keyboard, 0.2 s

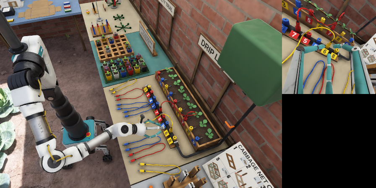R 119 1038 526, 81 51 28, 34 -3 -94, 34, tips 0 -24 199, 20 11 199, -20 12 199. Base. Camera 1156, -1 79 62, 100 1 0

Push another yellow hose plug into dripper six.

> a23 r5 w9 k1 e2 j8
